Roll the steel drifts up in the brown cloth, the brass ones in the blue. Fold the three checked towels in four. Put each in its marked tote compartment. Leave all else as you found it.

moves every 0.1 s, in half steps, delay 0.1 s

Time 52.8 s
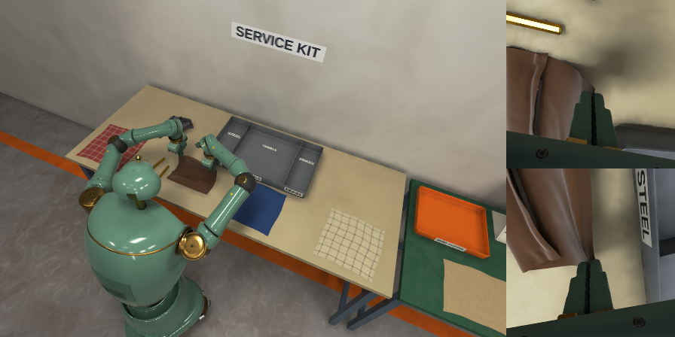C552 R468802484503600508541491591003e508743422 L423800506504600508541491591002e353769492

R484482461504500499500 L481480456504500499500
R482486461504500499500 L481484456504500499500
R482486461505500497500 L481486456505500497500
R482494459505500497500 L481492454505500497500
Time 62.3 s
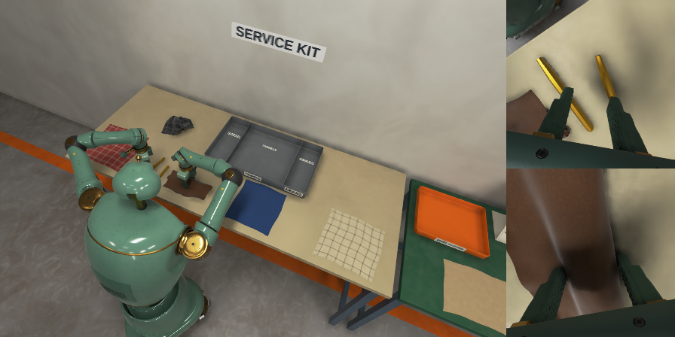C552 R437820475500600500541500591061e494752435 L383802486500600500461501592040e312760480

R500498502500500500493
hold
R500498500500500500497
R500500500500500500493
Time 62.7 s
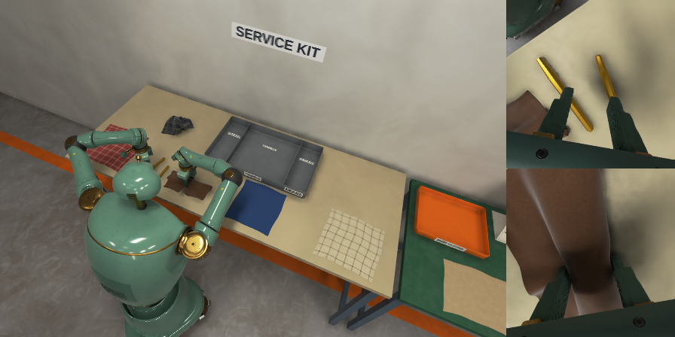C552 R437820476500600500541500591047e494752435 L383802486500600500461501592040e312760480

hold
R500500498502500500493
hold
hold
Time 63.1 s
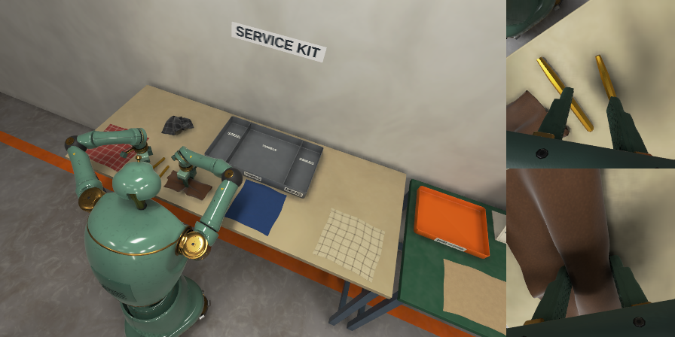C552 R437820476500600500541500591044e494752435 L383802486501600500461501592040e312760480

R500500500
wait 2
R500494500
R502488502
R501484504
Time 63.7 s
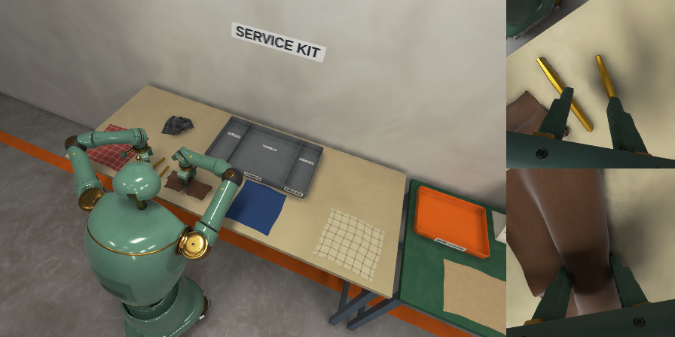C552 R437820476500600500541500591044e494752435 L383802486500600500461501592040e312760480

R501480504
R506472513509500495500
R510460526517500493500
R513458532522500491500
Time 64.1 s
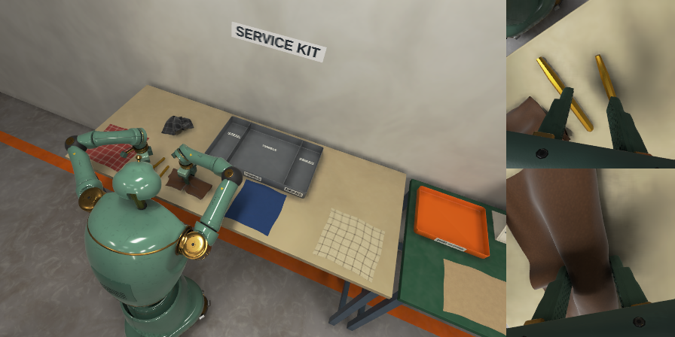C552 R438815478502600505541495591044e494750434 L383802486500600500461501592040e312760480

R513462532522500491500
R515470535522500491500
R515478535522500491500
R515484535520500491500
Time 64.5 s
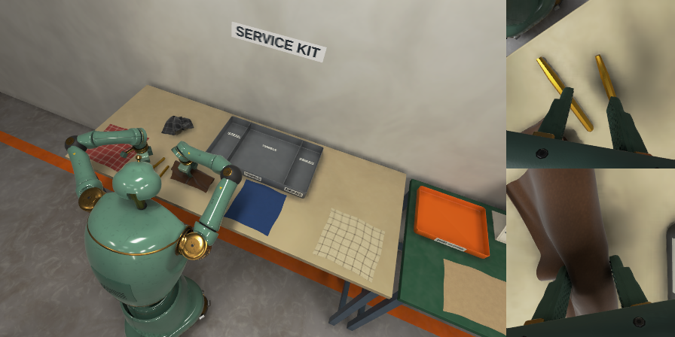C552 R441809486509597521540477589044e493744432 L383802486500600500461501592040e312760480

R513486532519500493500
R507488521513500496500
hold
hold
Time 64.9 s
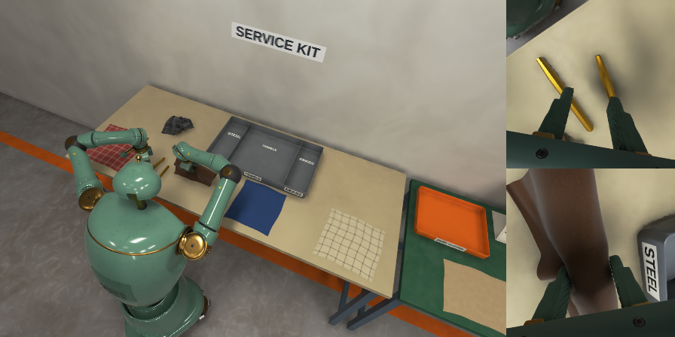C552 R443807492513594531539466586044e493743432 L383802486500600500461501592040e312760480

hold
hold
R496504489504500499500
R493510481509500497500
R493512479509498495500
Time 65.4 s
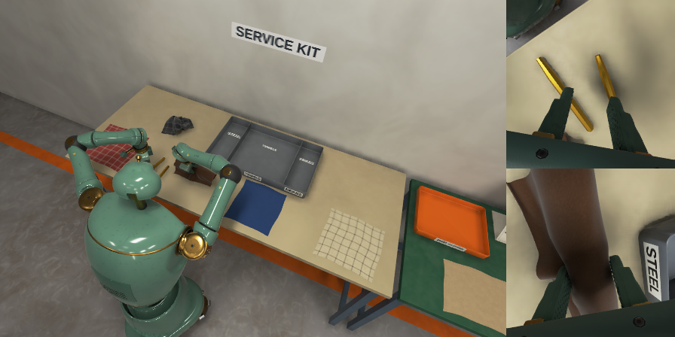C552 R443808491514593533539464585044e493743432 L383802486500600500461501592040e312760480

R493512479507500495500
R492510476504500499500
R490508476
R492506476500500500500
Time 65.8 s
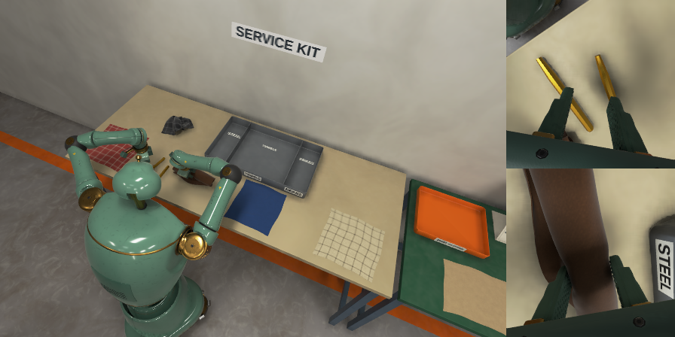C552 R441812486515591538538459583044e493743432 L383802486500600500461501592040e312760480

R492506476
R492504476
R492504476
R492504476498500502500
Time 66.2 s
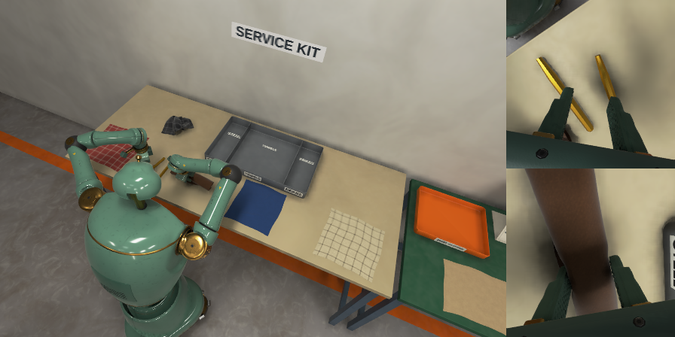C552 R439814482515591537538460583044e493743432 L383802486500600500461501592040e312760480

R490504476493500503500
R490502476491500503500
R490508474491500503493
R493508481493500503500
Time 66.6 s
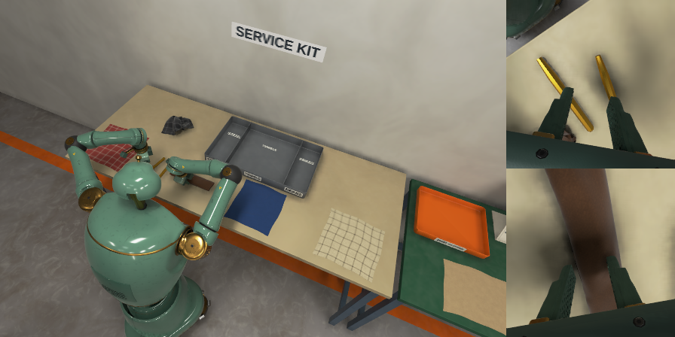C552 R437815477514593533538464585038e493743432 L383802486500600500461501592040e312760480

R497502491496500501500
R498500498498500500493
hold
R500498498500500500493
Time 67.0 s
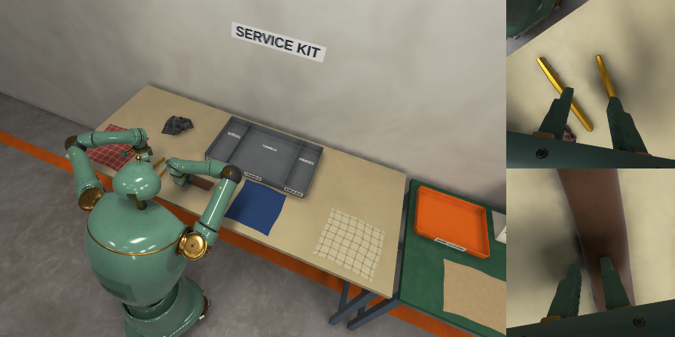C552 R436816475513594531539467586024e493744432 L383802486500600500461501592040e312760480

hold
R500500498500500500493
hold
R500500500500500500497
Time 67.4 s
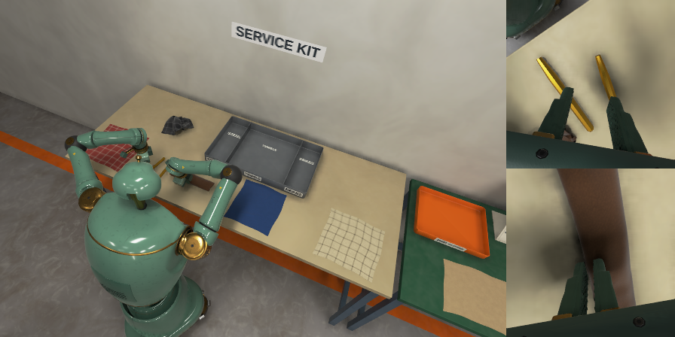C552 R436816475513594531539467586009e493744432 L383802486500600500461501592040e312760480

hold
R498498498500500500512
R499494496498500502500
R497490491495500503516 L500500500
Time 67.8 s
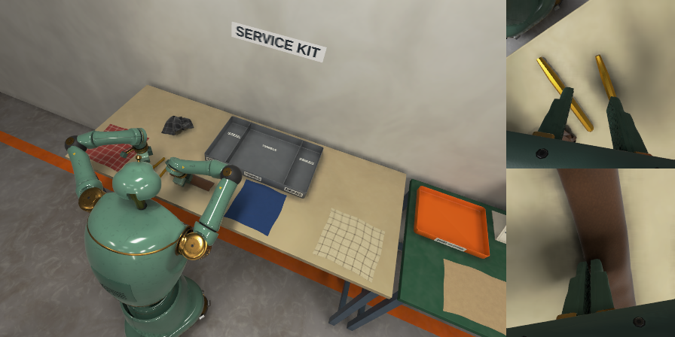C552 R436816475513594530539467586014e493744432 L383802486500600500461501592040e312760480

R497484491491492503500 L501504508500490500500
R499478492486480500506 L503510517500478500500
R499474492484476499500 L505514521500474500500
R500472490484476501505 L505514521500474500500
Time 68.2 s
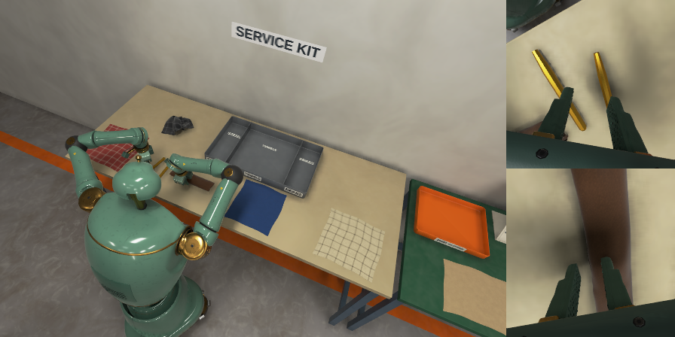C552 R436812473509597524531475592026e494743431 L383804488500600499452501588040e312761481

R500472490486476502500 L503512521500474500500
R499472492486476502506 L503512521500474500497
R499472492484474501500 L505512521502474500500
R500474490484474501500 L505514521502474500500
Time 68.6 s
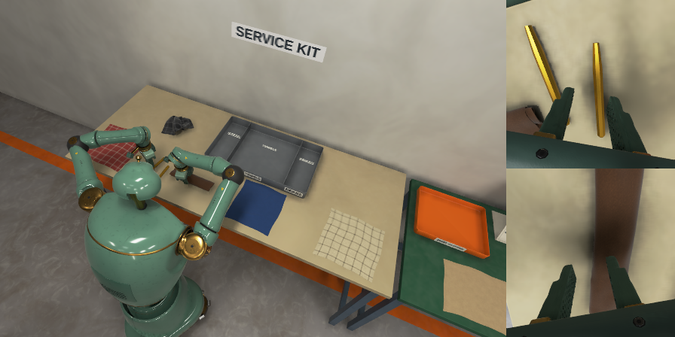C552 R436806472504599514513486598037e495741430 L384807493500600499435501576037e313761481

R502482490488474500500 L503514517500480498500
R504490490492474501500 L500514510500486498500
R504496490494472501500 L500514510502488500500
R504496490496472501500 L503514509500488500500
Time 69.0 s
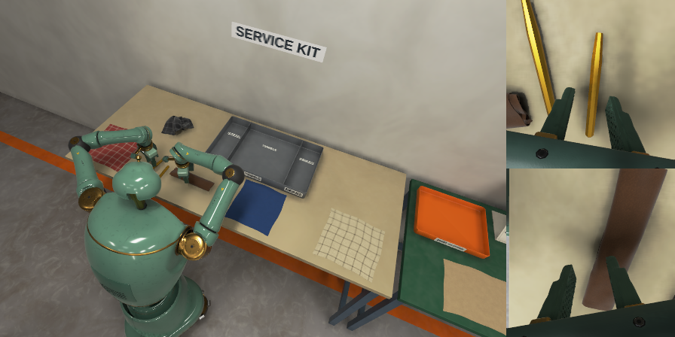C552 R436803470502600506493494600037e496739429 L385810497501600499425501566037e314763482

R505496493496472501500 L501516508500488500500
R503496492494472501500 L499516508500488500500
R504496490494472499500 L501514508500490500500
R504496490494474499500 L503514509500490500500
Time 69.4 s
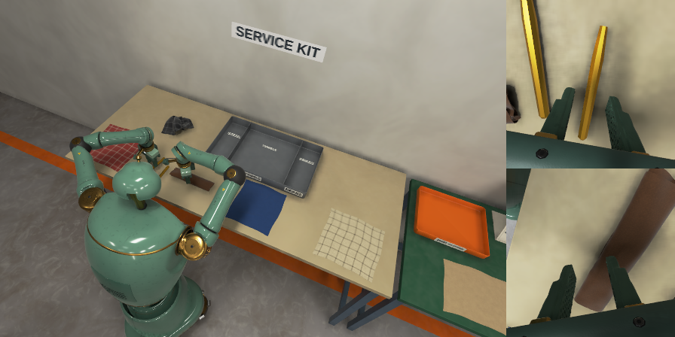C552 R437802468500600502471498596037e497739428 L385814499500600499420501559037e315764483

R503496494496482501500 L501510504502492500500
hold
R500500498
hold
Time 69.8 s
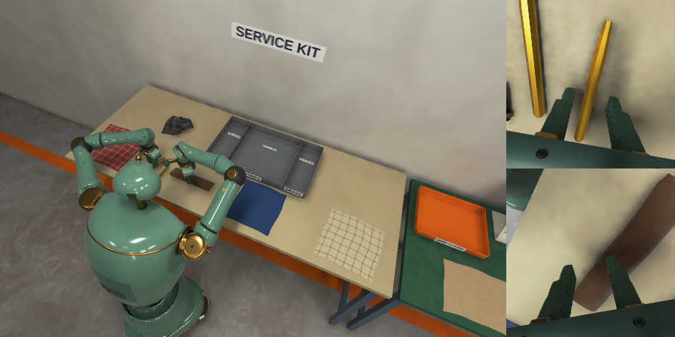C552 R438802467500600500461500592037e497739428 L386816500500600500417500556037e315765483

hold
hold
L500510500
L502520500500500500497
L502526500500498500500
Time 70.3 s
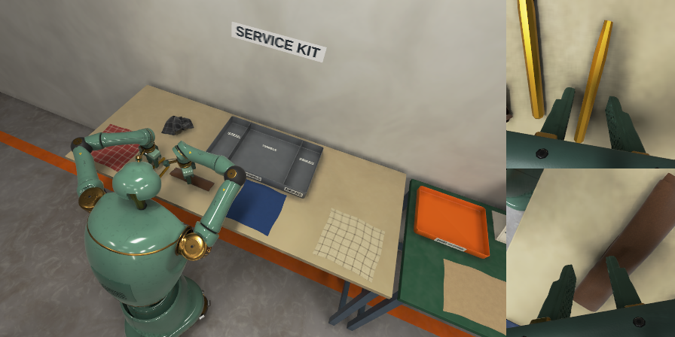C552 R438802467500600500461500592037e497739428 L386817500500600500417500556036e315766483

L502524498
L500514498
hold
hold
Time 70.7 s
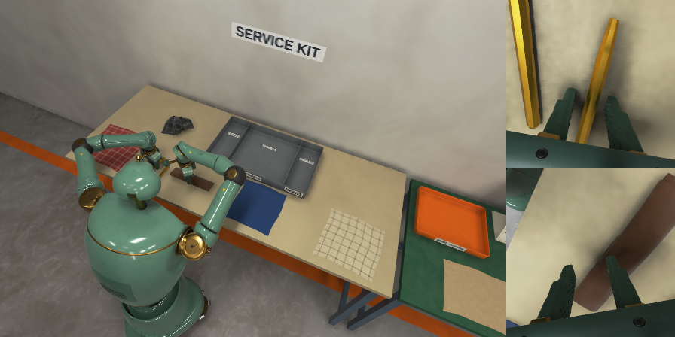C552 R438802467500600500461500592037e497739428 L386822500500600500417500555034e316768483

L500498500500500500466
hold
hold
hold
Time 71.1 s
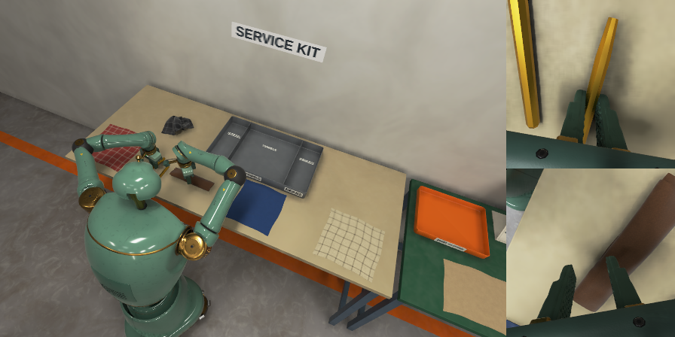C552 R438802467500600500461500592037e497739428 L386822500500600500417500555013e316768483

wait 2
R486498502500490500500 L498480500
R471498504500480500500 L494462501
R465498505500478500500 L494454501
R465500507500478500500 L492456499500502500500
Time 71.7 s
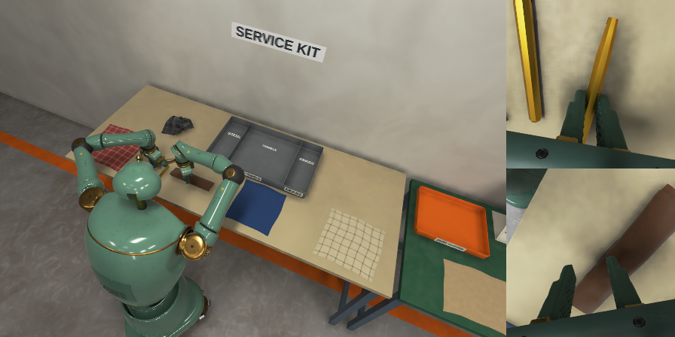C552 R435802468500600500455500589037e495739429 L386818500500600500417500555013e315766483

R466504511502480500500 L484468499500514500500
R466506513502482500500 L472482500500526500500
R466506513500484500500 L466488499500532500500
R466506513500484500500 L464488496500534500500
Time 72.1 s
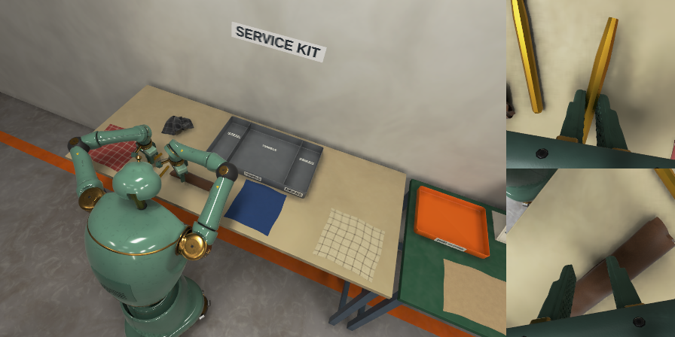C552 R427803470500600500442500581037e488740433 L382811501500600500423500563013e312764481

R466508513502484500500 L466488497500534500500
R465508515502484500500 L466488497500534500500
R465508515500484500500 L466488497500534502500
R466508513500484500500 L466488499500532502500
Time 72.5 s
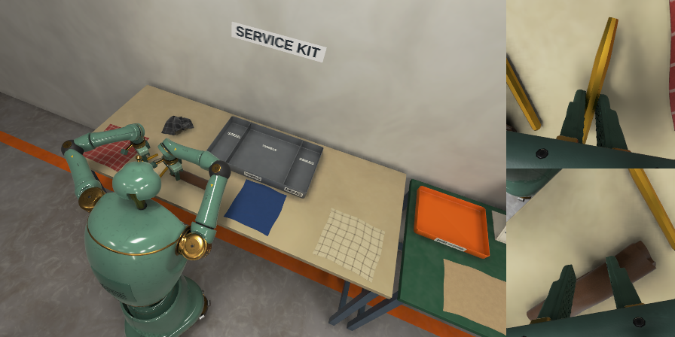C552 R420805474500600500432500573037e480742436 L374809500501600500442501581013e306765477

R466508513502484500500 L466488499500532500500
R466506513502484500500 L466488497500534500500
R466506513500484500500 L466488497500534500500
R467508515500486500500 L466488497500532500500
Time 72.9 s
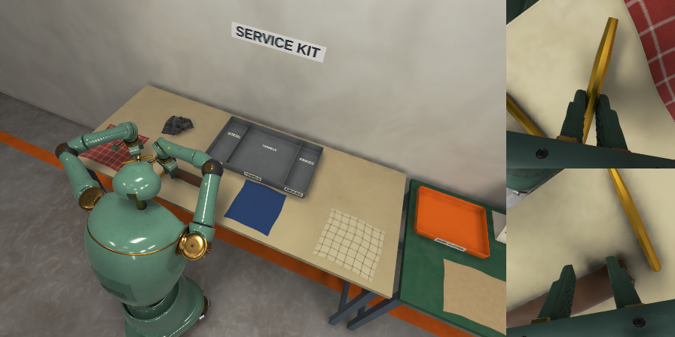C552 R412807477500600500424500565037e472743438 L367807500501600500464500593013e301767473

R465508515502486500500 L466488499500532502500
R466506513502484500500 L466488499500534502500
R466506513500484500500 L466488499500534500500
R468508513500484500500 L468490497500532500500
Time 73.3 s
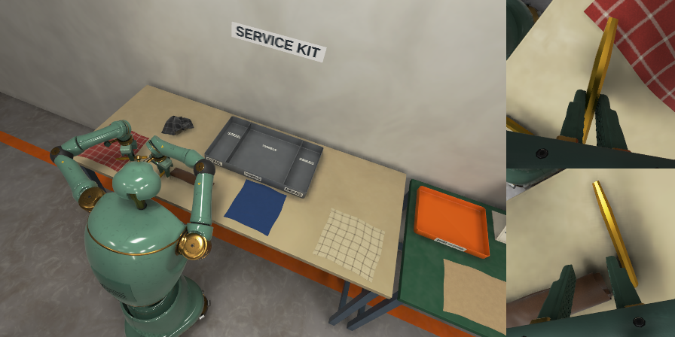C552 R405808480500600500417500555037e464746440 L359805500500600500489500599013e296768469

R476512508502488502500 L476492496500532500500
R485516504502490502500 L487496494500530500500
R489516504502492500500 L491498494500530500500
R489516504500492500500 L491498494500530500500
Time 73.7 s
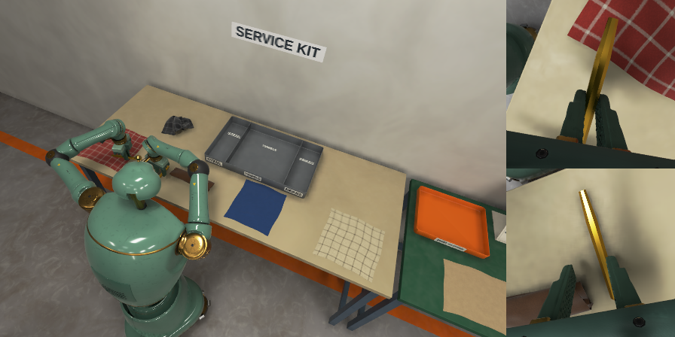C552 R399811482500600500412500547037e458749441 L354804499501600500514500599013e293769466

R489516502500492500500 L491498494500530500500
R491516503500494500500 L491498494500528502500
L495496495500516502500
hold
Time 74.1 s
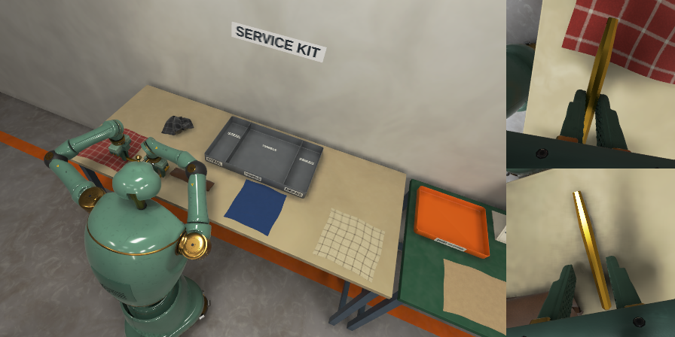C552 R397815484500600500409500542037e455751442 L352804499500600499536500593013e291769465

R500500498 L500498498
hold
hold
hold
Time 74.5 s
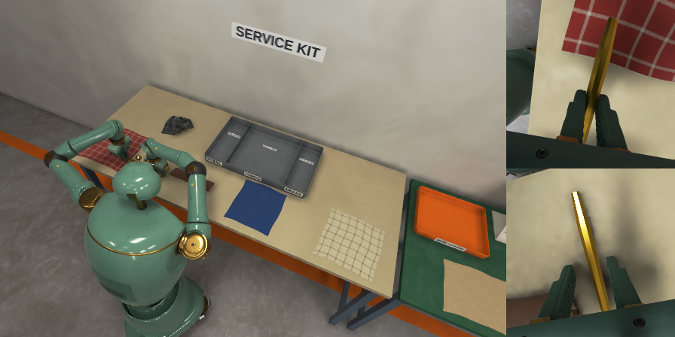C552 R397816484500600500409500542037e455752442 L352804498500600499537501593013e291769464

hold
hold
L500496498
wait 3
R500508502 L500498498
R499518504500498500496
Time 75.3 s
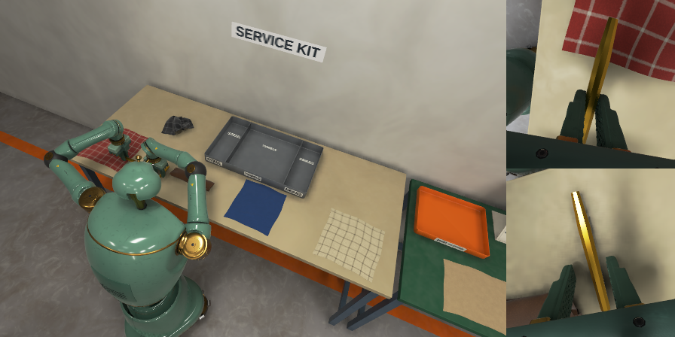C552 R397816484500600500409500542037e455752442 L352803498500600499537501593013e291769464

R499522504
R499520504502500500500 L500498498
R500512502
R500504500
